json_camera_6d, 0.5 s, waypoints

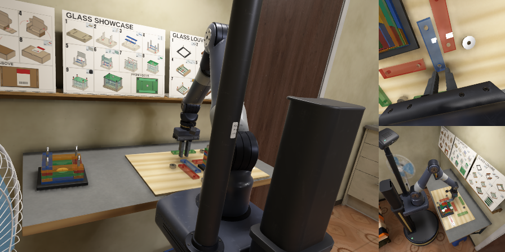R -25 126 1147, -14 96 26, -84 3 -54, 18. Base. Camera 463, 14 -96 -26
{"arm": {"position": [-0.025, 0.126, 1.147], "rotation": [0.520, 0.294, -0.802, -0.843, 0.025, -0.538], "gripper": 0.018}, "base": [0.000, 0.000, 0.000]}

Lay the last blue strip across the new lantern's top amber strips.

{"arm": {"position": [-0.010, 0.128, 1.129], "rotation": [0.528, 0.293, -0.797, -0.838, 0.028, -0.545], "gripper": 0.039}, "base": [0.000, 0.000, 0.000]}
